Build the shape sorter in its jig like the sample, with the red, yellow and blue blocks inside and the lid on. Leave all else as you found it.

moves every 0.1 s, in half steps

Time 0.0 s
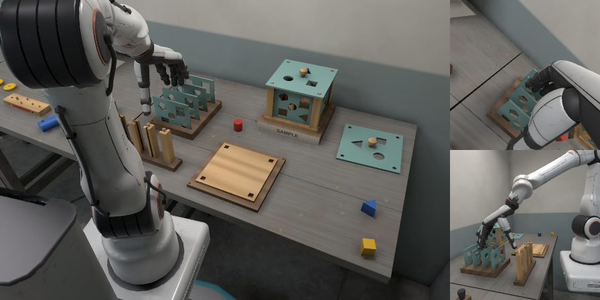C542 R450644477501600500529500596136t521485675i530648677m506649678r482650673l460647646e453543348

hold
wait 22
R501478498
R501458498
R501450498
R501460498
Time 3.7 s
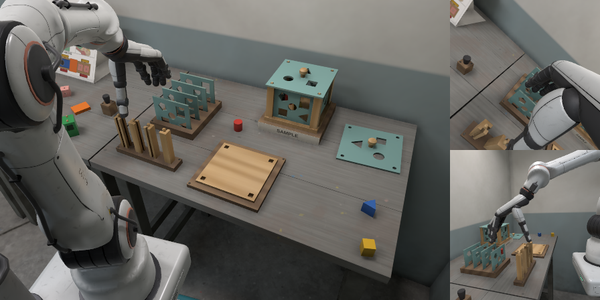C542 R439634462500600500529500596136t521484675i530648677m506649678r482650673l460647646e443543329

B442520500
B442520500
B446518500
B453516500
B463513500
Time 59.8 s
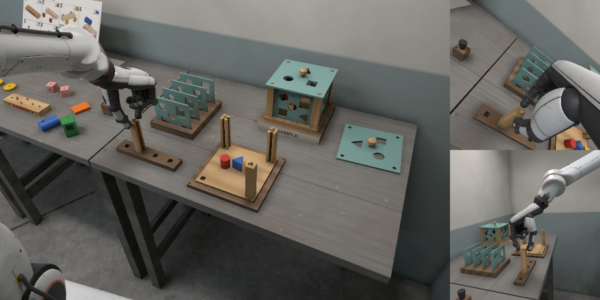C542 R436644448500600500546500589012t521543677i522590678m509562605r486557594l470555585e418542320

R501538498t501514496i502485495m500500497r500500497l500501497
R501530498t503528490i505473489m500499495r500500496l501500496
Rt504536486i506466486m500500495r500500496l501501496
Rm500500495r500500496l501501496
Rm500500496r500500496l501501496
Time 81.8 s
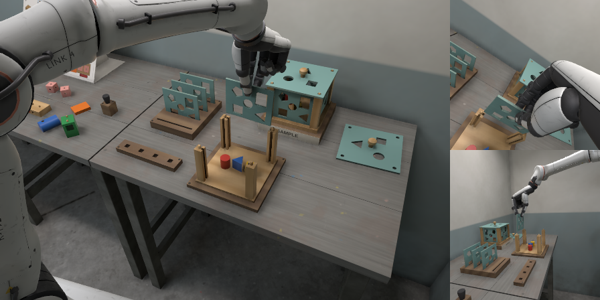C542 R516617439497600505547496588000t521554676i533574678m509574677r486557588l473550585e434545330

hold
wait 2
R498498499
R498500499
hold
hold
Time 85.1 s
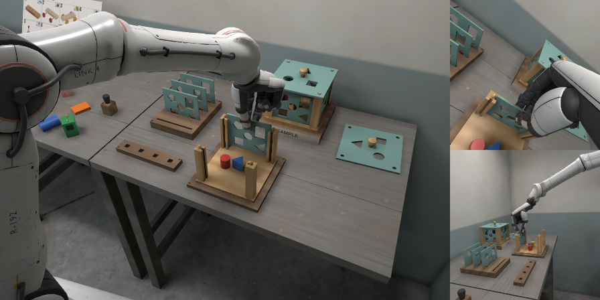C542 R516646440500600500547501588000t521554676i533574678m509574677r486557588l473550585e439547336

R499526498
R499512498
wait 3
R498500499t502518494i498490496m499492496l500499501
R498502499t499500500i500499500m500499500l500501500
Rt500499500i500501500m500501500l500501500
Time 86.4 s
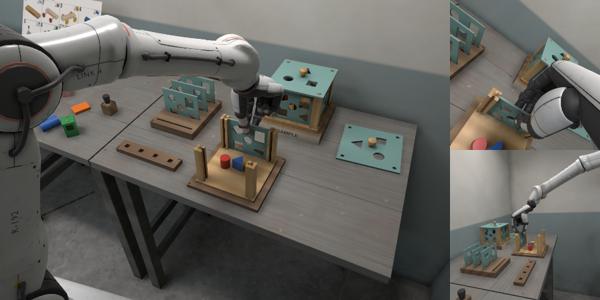C542 R516646440500600500547500588011t521548677i533580678m509581677r486557589l471550585e439547337

R465438529t500494500m500509500l500503499
R434450556r500500503l500503499
R417470574498500499500r500500503l500502500
R411484579l500502501
R414496577
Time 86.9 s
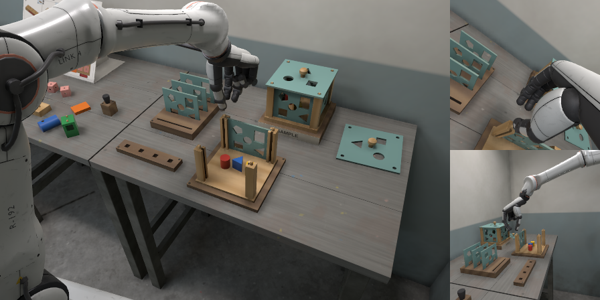C542 R499635456500600499547501588026t521542677i533590678m509590677r486557593l470555584e434547339

R414502575
R412508577
R412512577
R414514577
R420516571
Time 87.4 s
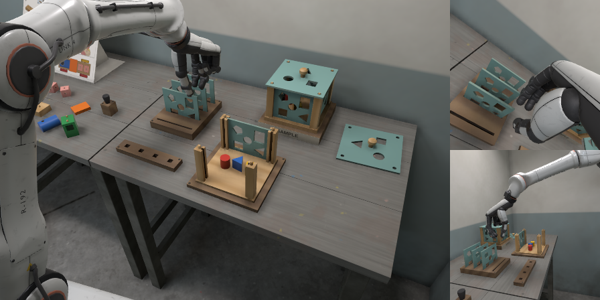C542 R475638478500600499547501588026t521542677i533590678m509590677r486557594l470555585e431551351

R434514556
R451510542
R473504521
hold
hold
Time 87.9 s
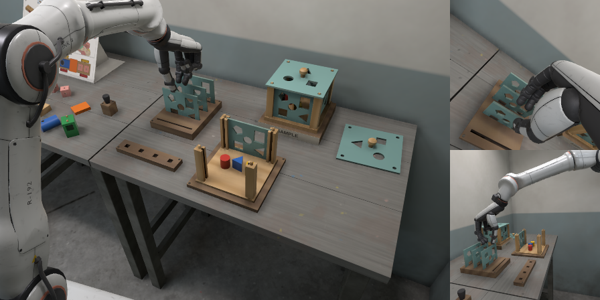C542 R464641488500600499547501588026t521542677i533590678m509590678r486557594l470555585e428555358

hold
hold
hold
R502498499
hold
hold
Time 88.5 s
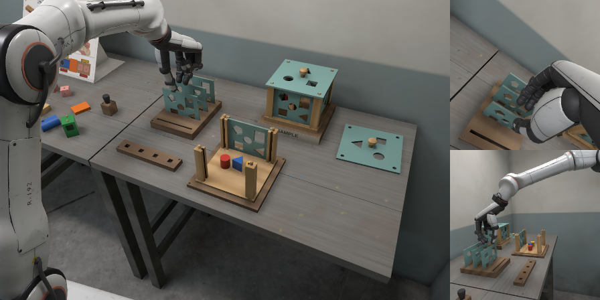C542 R464641488500600500547500588026t521542677i533590678m509590678r486557594l470555585e429554358

hold
R501518496t500503500i501497500m500498500
R501538496t500505500i501494500m500496500
R501546496t500505500i500494500m500496500
R501540498t500505500i500494500m500496500
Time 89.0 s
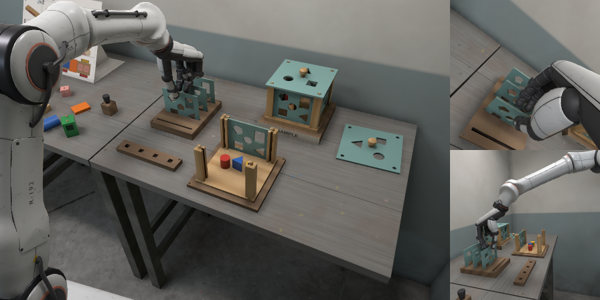C542 R465649488500600500547501588016t521547677i534584678m509586678r486557594l470555585e429555359

R501524498502500499500t500504500i500494500m500496500
Rt500504500i500494499m500496500
Rt500504500i500493499m500496500
Rt500505500i500494500m500496500
Rt500505500m500496500
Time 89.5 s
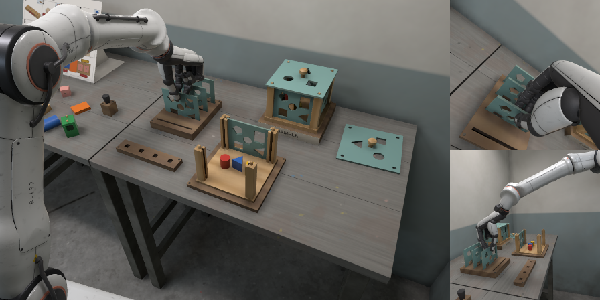C542 R465651488500600500547499588004t521553677i535576679m509579678r486557594l470555585e429556360

Rt500499500i499501500m500496501
Rm500495500
Rt501509497i499494498m500498498l500500499
Rt502525492i498487496m499493495r500500497l500501497
Rt504537485i496482493m499487492r500500496l501500496
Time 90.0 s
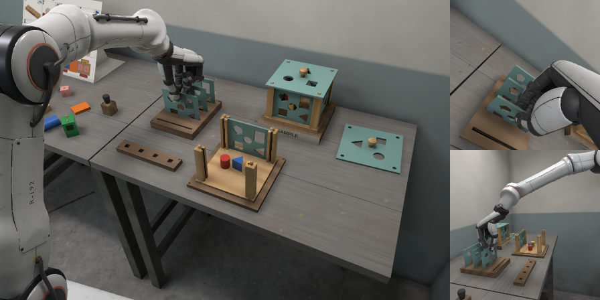C542 R465651488500600500547499588000t521555677i535575679m509576677r486557592l470556583e429556360

Rt504539483i494480492m499484492r500500496l503496499
Ri494479491m499484491l503497500
Rl502497502
Rt505537483l502498503
hold
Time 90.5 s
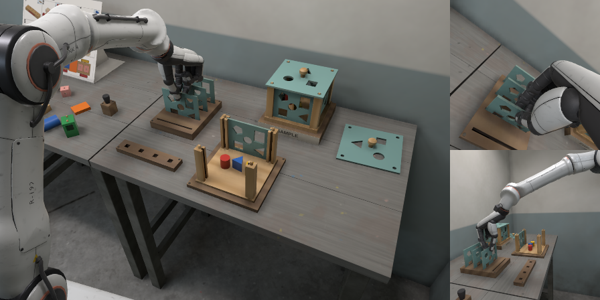C542 R465651488500600501547499588000t521556676i534575679m510576677r486557589l472551584e429556360

Rl502498503
hold
hold
hold
hold
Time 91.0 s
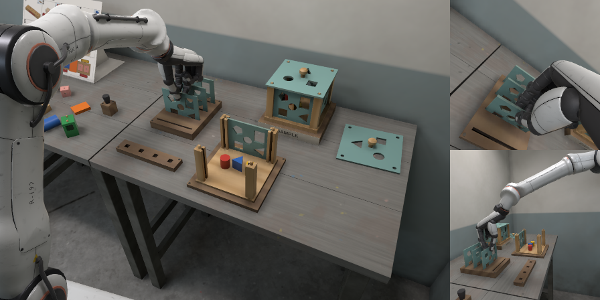C542 R465651488500600501547499588000t522556676i534575679m510576677r486557589l473549586e429556360

R501470496
R504440493499496502500
R520418472499482502500
R539416451499470502500
R550426439499462502500
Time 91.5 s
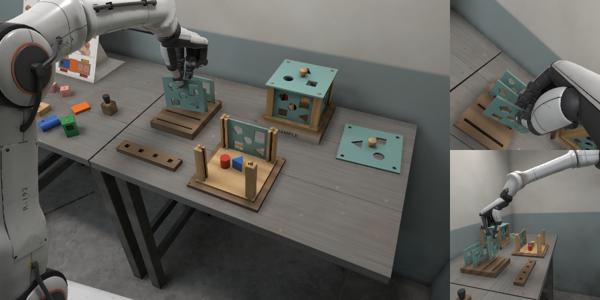C542 R469636483500600500536500593000t522556676i534575679m510576677r486557589l473549586e430552352

R548442441501460502500
R547452443501460502500
R550452441499458502500
R550454441499456502500
R551458438501452504500
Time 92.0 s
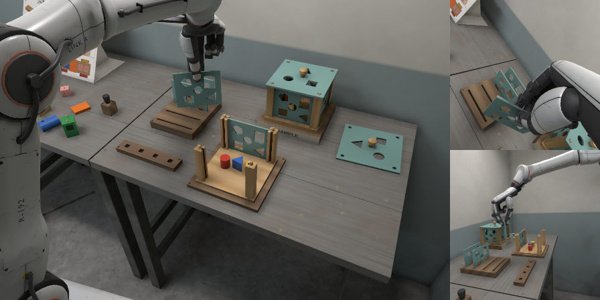C542 R483621465499600501493499600000t522556676i534575679m510576677r486557589l473549586e436549344

R555464432499448504500
R560470428499446504500
R563476424499446504500
R566484423497446503500
R569490420497444503500
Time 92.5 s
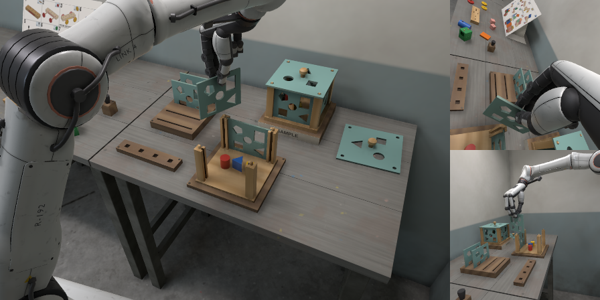C542 R497615448498600501450498587000t522556676i534575679m510576677r486557589l473549586e448554346

R572496416497444503500
R573500413495446503500
R571506412495452505500
R570510416493460504500
R560512428493472502500
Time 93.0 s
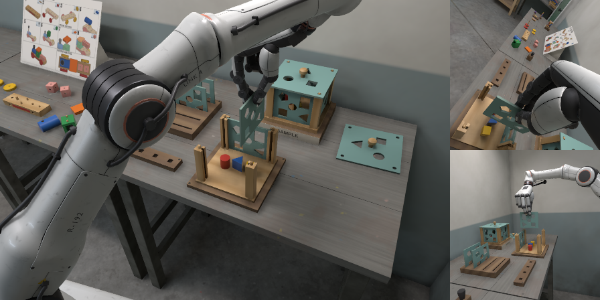C542 R519615423497600499415498552000t522556676i534575679m510576677r486557589l473549586e467567351

R544512446496484501500
R525508463496492501500
R509504484
hold
hold
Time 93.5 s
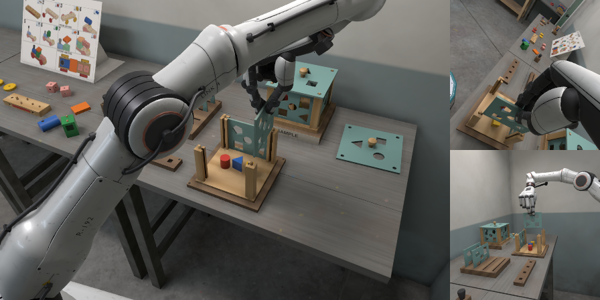C542 R523617417496600497412498547000t522556676i534575679m510576677r486557589l473549586e473572351

hold
hold
R497498497
R495498496
R494498498
R496498499
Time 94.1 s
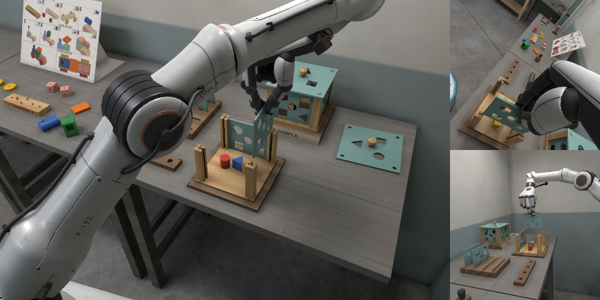C542 R523617417496600497412498547000t522556676i534575679m510576677r486557589l473549586e472571351

hold
hold
R499498498
R500502500498504501500
R500506500498508501500
R498508499
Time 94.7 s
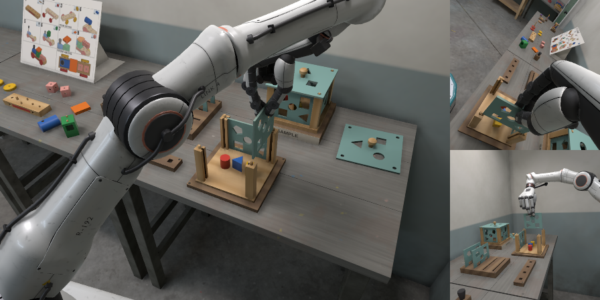C542 R523618417495600496414498550000t522556676i534575679m510576677r486557589l473549586e473572351

R497506497
R499508498
R498508499
R499506502
R499504502
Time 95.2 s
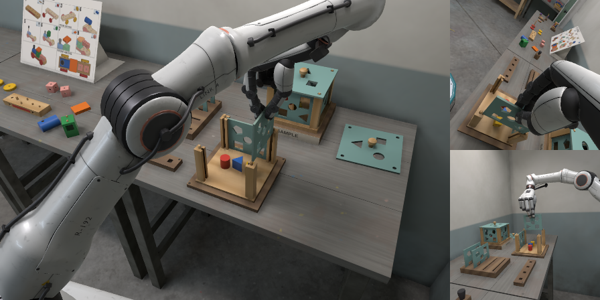C542 R523621417495600496414498551000t522556676i534575679m510576677r486557589l473549586e472571351

R500504500
R499506498
R497508495502500499500
R495506495
R495500496502500499500
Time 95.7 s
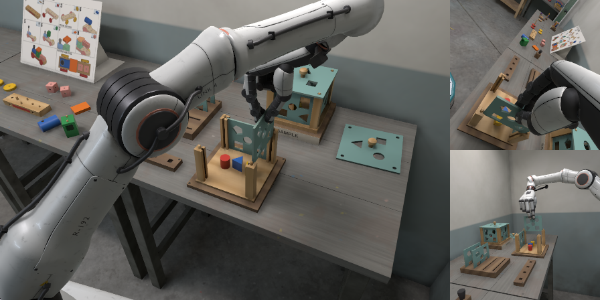C542 R523623417496600497414498550000t522556676i534575679m510576677r486557589l473549586e472570350

hold
hold
hold
R497514495
R497532495502500499500
R499544496
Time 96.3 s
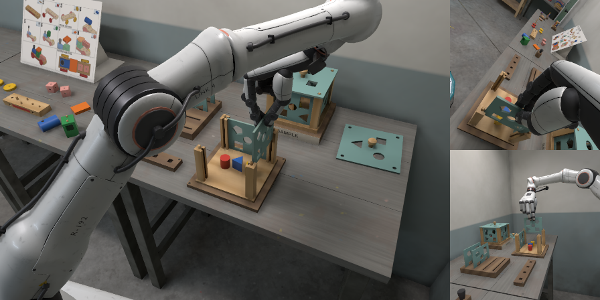C542 R523627417496600498414498550000t522556676i534575679m510576677r486557589l473549586e471569349

R497548495504500499500
R497554495
R497556495
R499554498
R499548498
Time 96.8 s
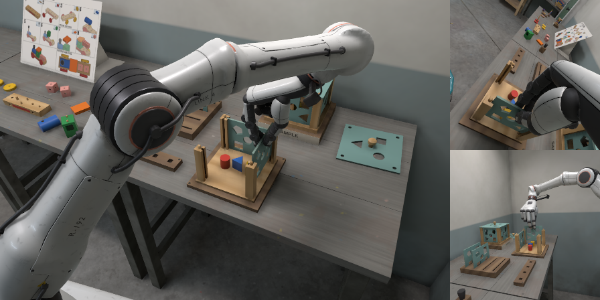C542 R523642416496600500414497550000t522556676i534575679m510576677r486557589l473549586e470568348

R497538497
R497524497
R499510498
hold
hold
hold
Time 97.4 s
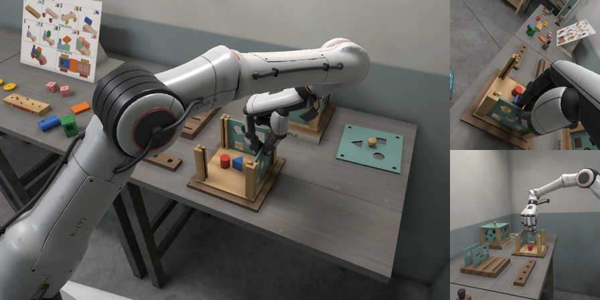C542 R523648416496600500414497550000t522556676i534575679m511577677r486557589l473549586e471569348

R498500499t502519493i497489496m499492496l500499501
R498502499t499500500i500499500m500499500l500501500
Rt500499500i500501500m500501500l500501500
R499502498t500499500i500502500m500501500
Rt500499500i500502500m500502500l501500500
R497494497t500498500i500503500m500503500
R496470499500502500500t500492500i500511500m500509500r500500502l500502500
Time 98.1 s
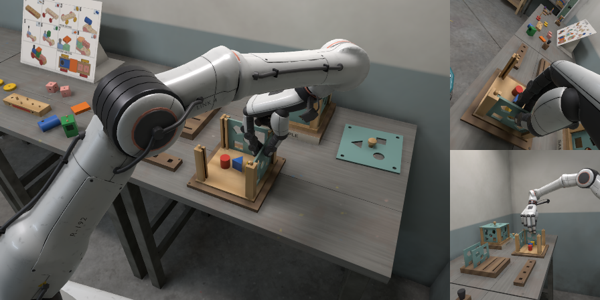C542 R523649416496600500414497550005t521552677i534578679m511580677r486557589l472549586e471569348

R492446506500504500500t500490499i499513499m499511500r500500503l499504498
R474442534501516498500i499509499
R454454566499530498500t500497500r499500502l500503499
R440468587498540499500m499501500r499500502l500502500
R436482592501546498500
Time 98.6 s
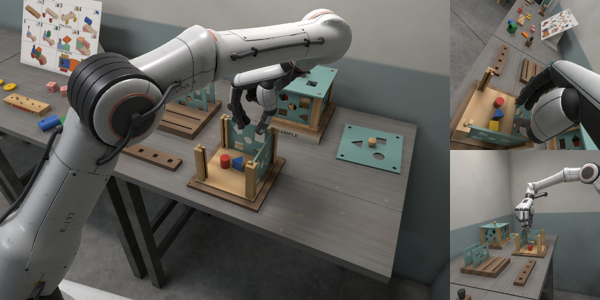C542 R517637426497600499423498564026t521543676i533590678m510590677r486557592l470554584e463563349

R436490592502552499500r500500501
R440492587503554497500l500501500
R442496586503556497500
R444498582505554497500
R444502580505554497500
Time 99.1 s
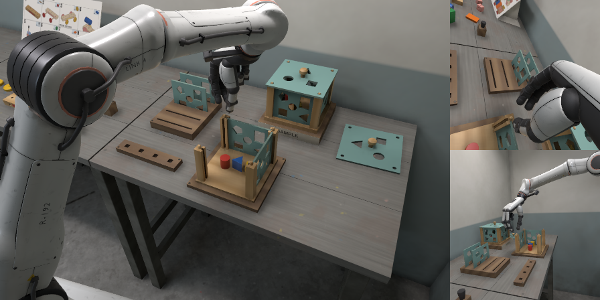C542 R501636451498600498462500593026t521543677i533590678m509591677r486557594l470555584e449555348

R444504580503554497500
R450504575503550497500
R450506573503548497500
R451506571501544496500
R453508570501540496500
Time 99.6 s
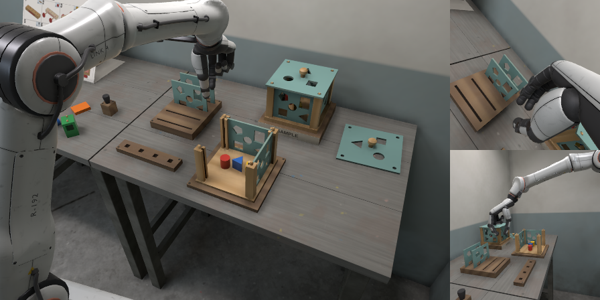C542 R486637474499600499513501599026t521543677i533590678m509591677r486557594l470555584e439553352

R453508572503540497500
R449508577503538497500
R445510582501536496500
R451510576501526498500
R463508558501516498500
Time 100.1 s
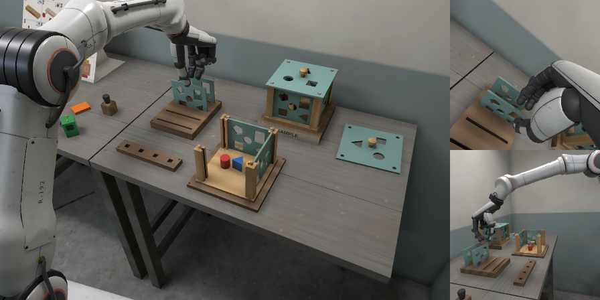C542 R473640495499600499544501590026t521543677i533590678m509591677r486557594l470555584e433560365

R478504533
R490502512502502499500
hold
R501498496
Rt500502500i500499500m500499500
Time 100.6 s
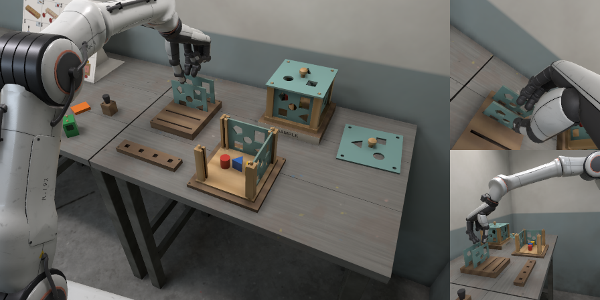C542 R470641499500600500547500588026t521543677i533590678m509591677r486557594l470555584e432562368

R503514497t500505500i500495500m500496500
R503534497t500505500
R502546499t500505500i500495500m500496500
R501542498502500499500t500504500i500495500m500496500
R501526498t500504500i500495500m500496500
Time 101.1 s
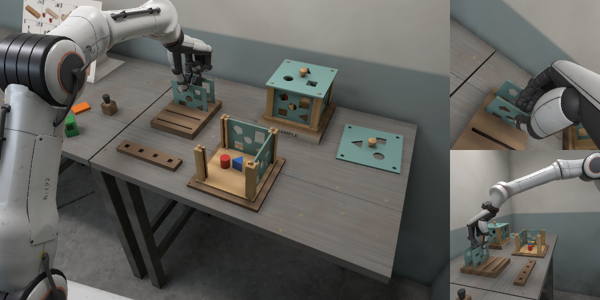C542 R471650499500600500547500588013t521550677i534584678m509585677r486557594l470555584e433563369

Rt500504500i500495500m500496500
Rt500504500i500495500m500496500
Rt500504500i500495500m500496500
Rt500505500i500494500m500496500
Rt500500499i500500499m500496501
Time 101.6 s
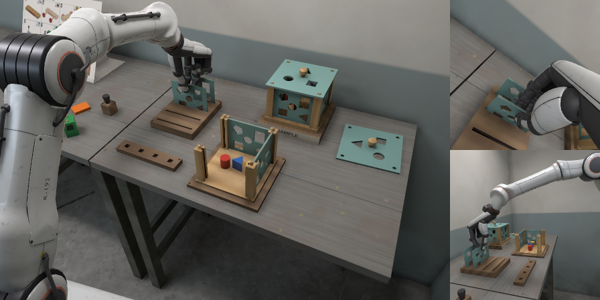C542 R471651499500600501547499588002t522554677i534577679m509579678r486557594l470555584e433563369

Rt500500499m500495500
Rt501514496i498492498m500496498r500500499l500500499
Rt503529490i497485496m499491494r500500496l501501497
Rt504540482i495479492m498485490r500500496l501501496
Rm498483491r500500496l501501496
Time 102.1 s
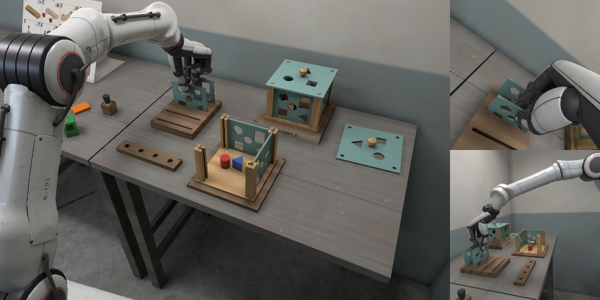C542 R471651499500600501547499588000t521556676i534576679m509577678r486557590l470556581e433563369

Rt505538483i495479491m499483491r500500496l501501497
Rr500501496l501501497
R503500497r500501496l500501497
hold
Rr500501496l500501497
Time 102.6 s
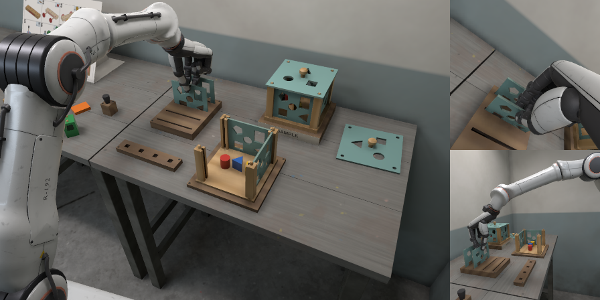C542 R471651499500600501547499588000t522556676i534576679m510577678r486558585l470558576e433563369

R501498498
Ri494478490r500501497l500501497
Rl502498504
Rl502498504
Rl502498504
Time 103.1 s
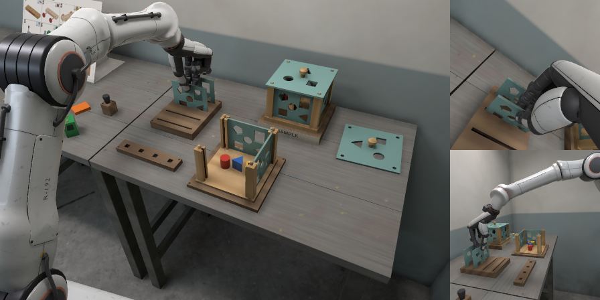C542 R471651499500600501547499588000t521556676i532576679m510577678r486559581l470557577e433563369

Rl502498504
Ri497479491
Rl502498503
hold
hold
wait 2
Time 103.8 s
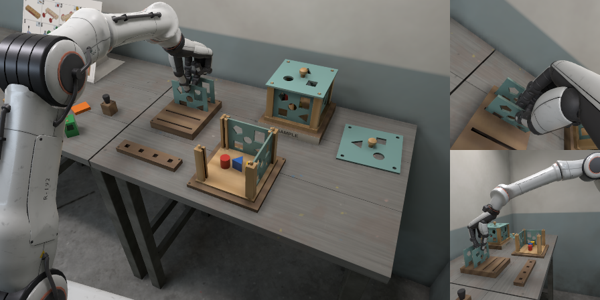C542 R471651499500600501547499588000t522556676i534576679m510577678r486559581l472554581e433563369

R499468498499496502500
R500436492499492502500
R509418469499478502500
R515420446499462502500
R519432439501454502500
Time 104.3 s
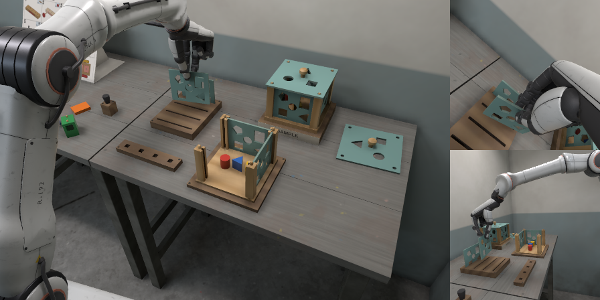C542 R473636494500600500533500595000t522556676i534575679m510577678r486559581l472554581e434558362

R519442439501452502500
R519452439499452504500
R520454437499448504500
R522456436501444504500
R524462432500444506500
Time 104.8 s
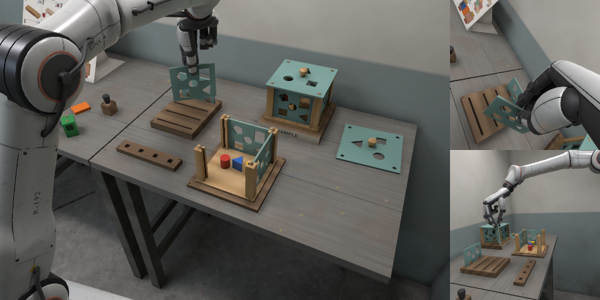C542 R478623477499600501485499599000t522556676i534575679m510577678r486559581l472554581e439554353

R525470428498444506500
R525478426496442505500
R524482424496442505500
R527488420497444503500
R529492413495444503500
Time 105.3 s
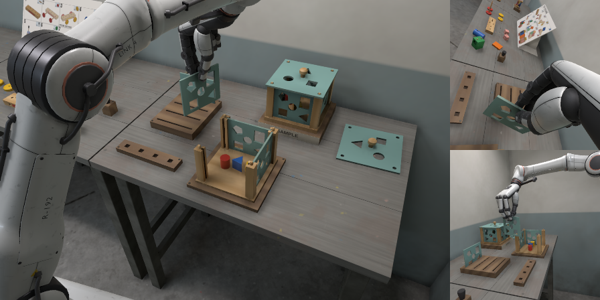C542 R485617455498600500433498574000t522556676i534575679m510577678r486559581l472554581e448557353

R531496405495444505500
R531502405495450505500
R527504418493466502500
R518504437493480502500
R507504467
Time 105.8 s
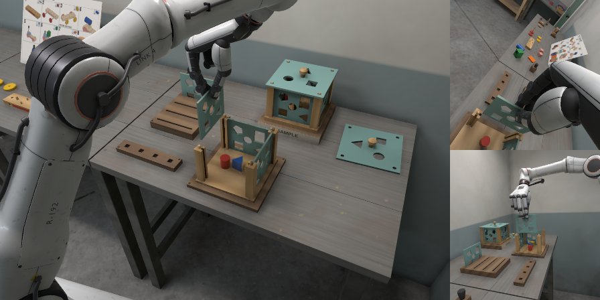C542 R492617435497600498412498548000t522556676i534575679m510577678r486559581l472554581e453558350

hold
hold
R498500499496500501500
hold
R499498498
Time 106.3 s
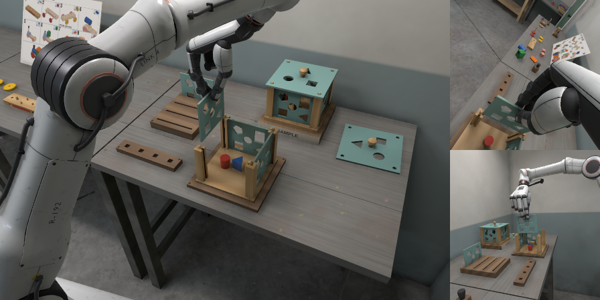C542 R492617434496600495412499548000t522556676i534575679m510577678r486559581l472554581e454559351

hold
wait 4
R499502498502504501500
R498504499504506501500
R498506499
R499508498
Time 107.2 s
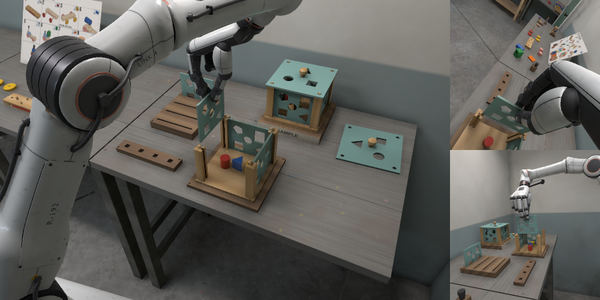C542 R492618434495600497413498550000t522556676i534575679m510577678r486559581l472554581e454558350

R499510498
R499508498
R500506500
R501504502
R499506502
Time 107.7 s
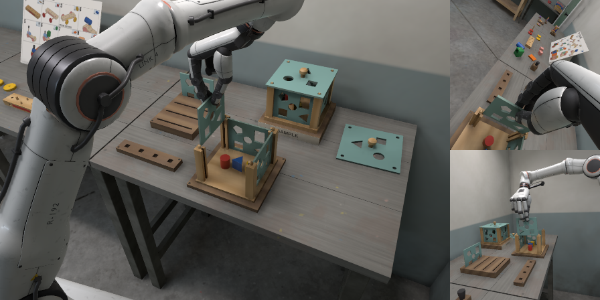C542 R492621434495600497413497550000t522556676i534575679m510577678r486559581l472554581e454558350

R499506498
R497506495502500499500
R498506493504500499500
R497502495
hold
